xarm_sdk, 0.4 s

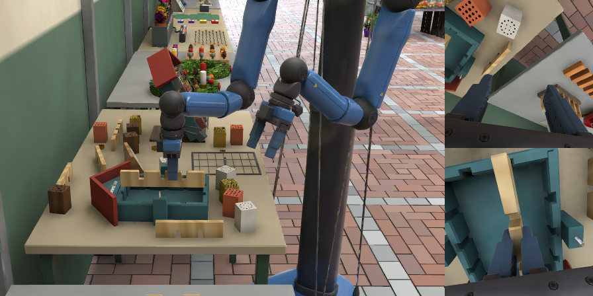R 495 -305 122, 0 0 -100, 88 47 0, 13. L 493 -23 264, 36 -21 -91, 49 87 -1, 72. Base. Camera 1761 509 797, -83 -43 -36, -46 89 2
right.set_servo_cartesian([494.7, -305.0, 121.8, -179.9, -0.3, 118.3])
right.set_gripper_position(119)
left.set_servo_cartesian([492.9, -23.3, 264.1, -179.5, 24.9, 150.7])
left.set_gripper_position(652)
base.move(0.0, 0.0, 0.0)

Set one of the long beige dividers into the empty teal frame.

right.set_servo_cartesian([495.0, -305.6, 92.4, -180.0, -0.2, 118.3])
right.set_gripper_position(0)
left.set_servo_cartesian([493.0, -23.3, 264.1, -179.5, 24.9, 150.7])
base.move(-0.1, 0.0, 0.0)
